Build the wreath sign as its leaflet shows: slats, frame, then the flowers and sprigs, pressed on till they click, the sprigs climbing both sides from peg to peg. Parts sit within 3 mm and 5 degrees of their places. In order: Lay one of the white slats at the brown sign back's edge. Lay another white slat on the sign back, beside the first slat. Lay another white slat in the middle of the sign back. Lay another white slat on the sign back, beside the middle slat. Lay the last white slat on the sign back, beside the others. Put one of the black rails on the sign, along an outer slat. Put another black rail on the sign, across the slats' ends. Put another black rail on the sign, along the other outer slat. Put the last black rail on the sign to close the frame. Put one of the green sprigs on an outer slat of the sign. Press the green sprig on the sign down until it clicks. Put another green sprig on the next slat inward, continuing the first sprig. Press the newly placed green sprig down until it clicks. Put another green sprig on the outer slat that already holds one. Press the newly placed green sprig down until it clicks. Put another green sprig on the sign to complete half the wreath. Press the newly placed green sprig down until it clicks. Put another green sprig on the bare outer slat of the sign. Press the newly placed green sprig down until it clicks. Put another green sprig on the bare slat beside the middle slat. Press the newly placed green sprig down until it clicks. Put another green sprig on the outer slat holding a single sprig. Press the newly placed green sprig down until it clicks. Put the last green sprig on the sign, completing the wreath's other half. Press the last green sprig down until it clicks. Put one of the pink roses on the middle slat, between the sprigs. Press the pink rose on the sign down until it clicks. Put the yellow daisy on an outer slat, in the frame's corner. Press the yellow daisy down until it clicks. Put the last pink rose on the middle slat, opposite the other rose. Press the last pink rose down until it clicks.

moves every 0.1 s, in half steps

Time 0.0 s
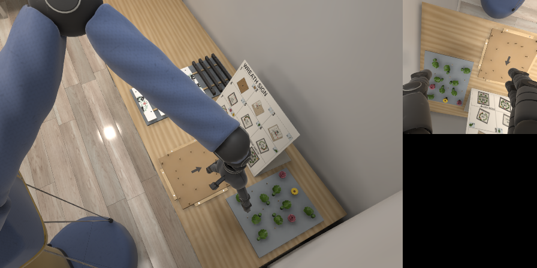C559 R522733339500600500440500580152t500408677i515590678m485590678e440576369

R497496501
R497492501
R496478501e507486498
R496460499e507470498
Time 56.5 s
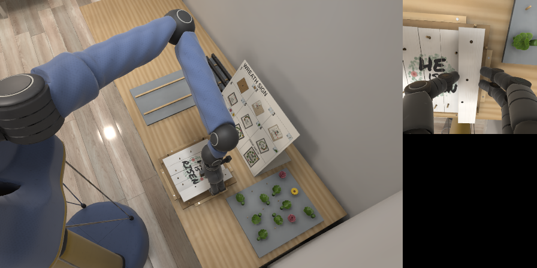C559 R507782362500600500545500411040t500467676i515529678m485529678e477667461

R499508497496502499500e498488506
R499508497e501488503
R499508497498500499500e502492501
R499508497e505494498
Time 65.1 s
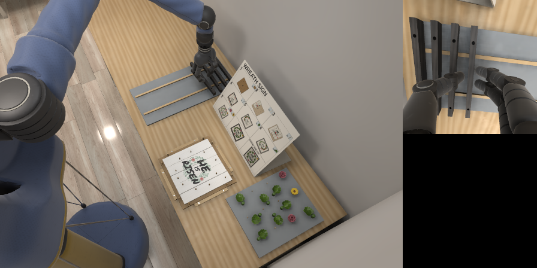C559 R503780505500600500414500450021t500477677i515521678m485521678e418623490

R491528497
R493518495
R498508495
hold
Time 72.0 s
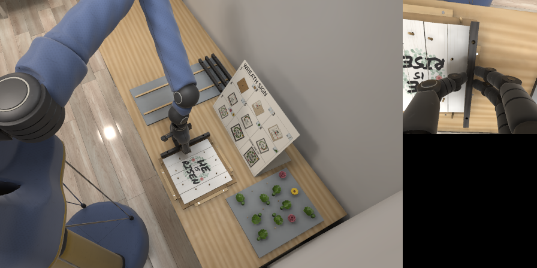C559 R475783406497600504453495588007t500485676i515515678m485515678e452624480

R501504492514498507500
R503508491514500507500
R503508492511500504500m500475487
R499508496
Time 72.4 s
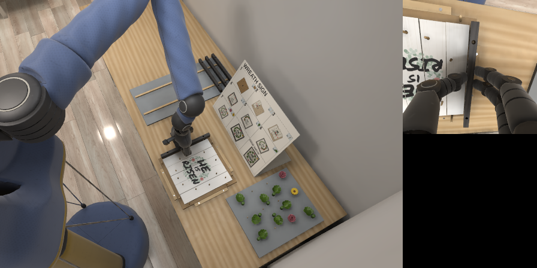C559 R476784405493599512453486587007t500485676i515515678m485515677e465625474

R497508497500500500500
R496508499489500496500
R496506501482500491500
R497502503486498491500
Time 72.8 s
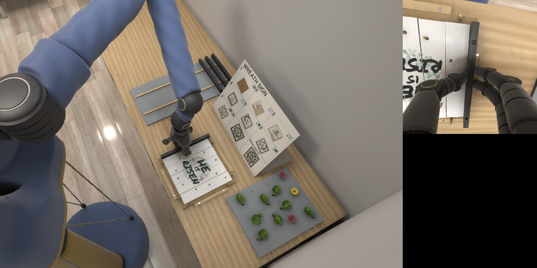C559 R475786405495600507453492588007t500485676i515515678m485515677e457627478

R498498499493500495500
hold
hold
R499498497
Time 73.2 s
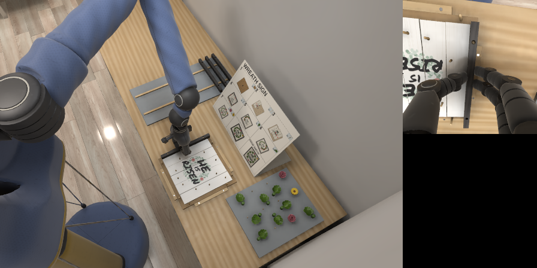C559 R475786406497600504453495588007t500485676i515515678m485515677e453627480

hold
hold
hold
Rt500523489i500479490m500479489
Rt500510496i500491496m500491496
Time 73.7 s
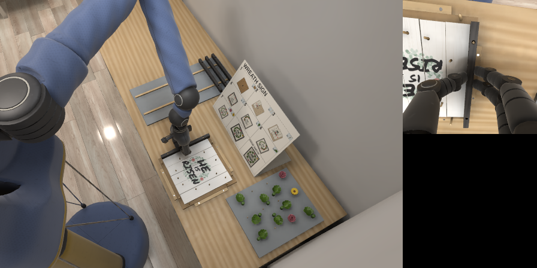C559 R475786406497600504453495588008t500485676i515515678m485515677e452627480

Rt500499500i500501500m500501500
Rt500498500i500502500m500502500
Rt500497500i500502500m500502500
Rt500497500i500503500m500503500
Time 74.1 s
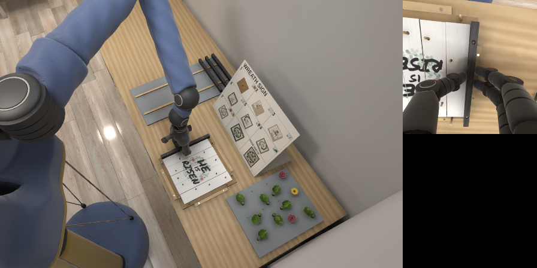C559 R475786406497600504453495588013t500482676i515518678m485518678e452627480

Rt500497500
Rm500501500
Rt500498500
Rt500498500
R499496497
R499476497
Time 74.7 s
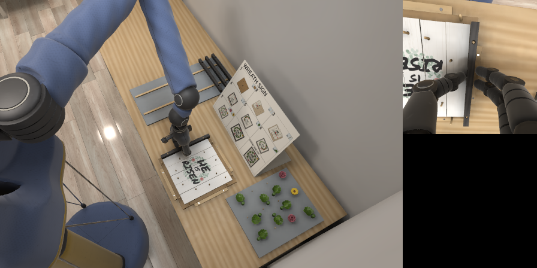C559 R475786406497600503453495588018t500479676i515520678m485520678e452627480

R499452502500498500500
R508436526501488498500m500501500
R519436560501474498500t500499501
R530456594501460498500
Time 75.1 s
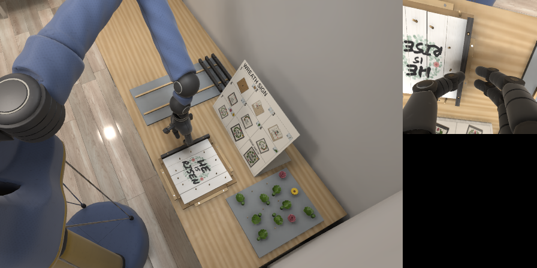C559 R478774414497600504442495582020t500478676i515520678m485520678e446615482

R540482614501450498500
R545496624499446496500
R544498626499444496500e435492517
R542498627501444496500e447500513
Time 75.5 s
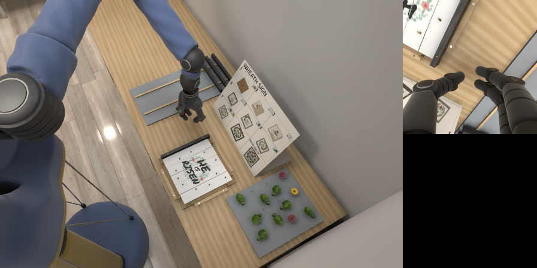C559 R488773440498600502415497553020t500478677i515520678m485520678e430610486

R542498625501446498500e455510512
R543498624501446498500e464518511
R542496625501446496500e478520507
R543496624501446496500e487526506
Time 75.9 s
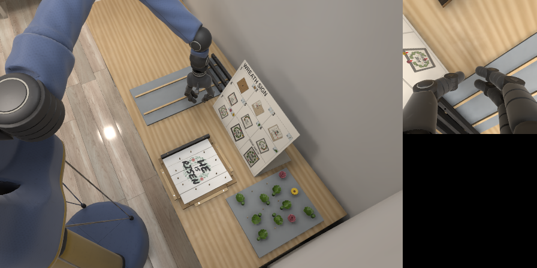C559 R497773467498600501401498516020t500478677i515520678m485520678e422611488

R543496624501446496500e492532506
R543498624503448497500e501538504
R543498624503448499500
R539496611501452498500
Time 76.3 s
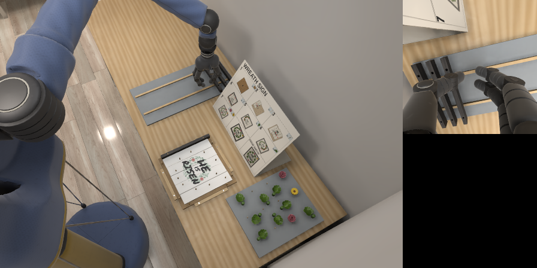C559 R506773494499600500403499477020t500478677i515520678m485520678e420617489

R534496595501456498500
R526496577503466499500
R520496558503474499500
R511496534503484499500
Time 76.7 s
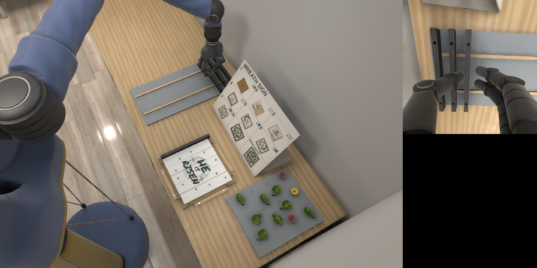C559 R512773509500600499411499455020t500478677i515520678m485520678e423623489

hold
hold
hold
hold
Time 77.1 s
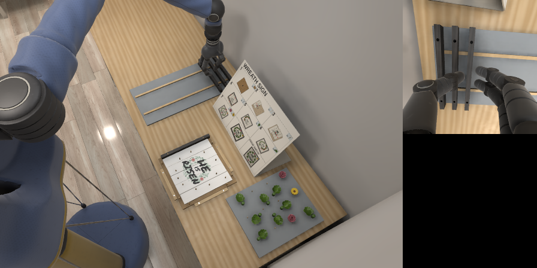C559 R512773510500600500411500454020t500478677i515520678m485520678e423624489

hold
hold
R501496498
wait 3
R498514495
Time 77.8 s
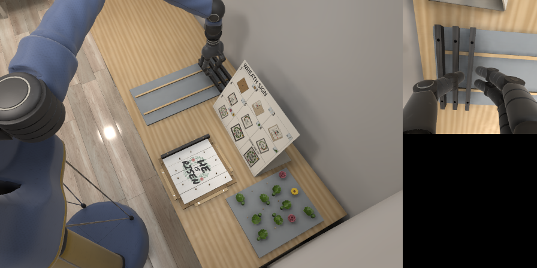C559 R512773510500600500411500454020t500478677i515520678m485520678e423624489

R496532494
R496544494
R495540496
R493530495
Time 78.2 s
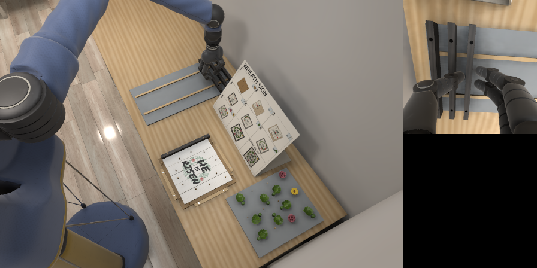C559 R512782510500600500411500454020t500478677i515520678m485520678e425630489

R491520495
R493508495
hold
hold
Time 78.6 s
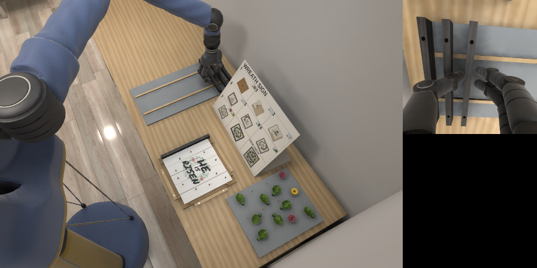C559 R511785509500600500411500454020t500478677i515520678m485520678e424633489

hold
Rt500505500i500496500m500497500
Ri500495500m500496500
Rt500505500i500495500m500496500
Rt500505500i500495500m500496500
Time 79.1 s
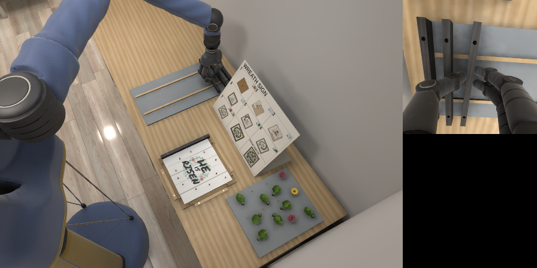C559 R511785509500600500411500454013t500482677i515517678m485517678e424633489

Rt500500499i500500499m500496501
Rt500500499i500500499m500496500
Rt500508497i500493498m500496498
Rt500521492i500484495m500488495
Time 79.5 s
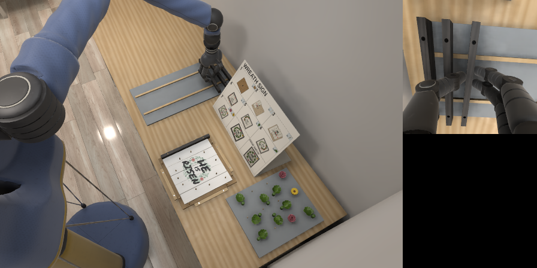C559 R511785509500600500411500454011t500482677i515516678m485515678e424633489

Rt500530485i500477490m500481490
Rt500531483i500475488m500477488
Rt500530484
Rm500477489
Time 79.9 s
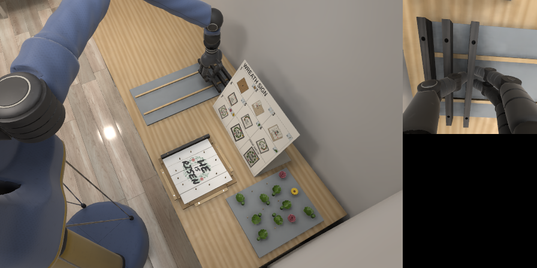C559 R511785509500600500411500454007t500485676i515515678m485515678e424633489

hold
R497488497t500529484
R497478497
R496458499
R491444495
